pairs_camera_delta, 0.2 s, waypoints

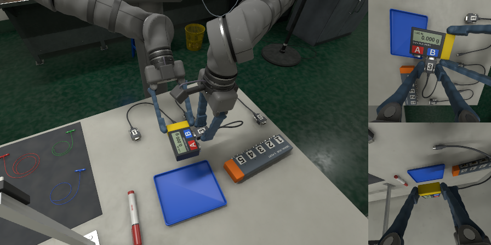R -20 4 558, 23 97 9, 95 -24 21, 59. L 53 18 544, -11 64 76, -32 -75 58, 29. Camera 568, 2 -63 -78

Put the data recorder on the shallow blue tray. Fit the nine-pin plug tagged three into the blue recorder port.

R: position x=-1 y=+0 z=-1 rotation rx=-0.5 ry=-0.3 rz=-0.4 grip=-10 | L: position x=+1 y=+1 z=+1 rotation rx=+0.0 ry=+0.1 rz=-0.1 grip=-29
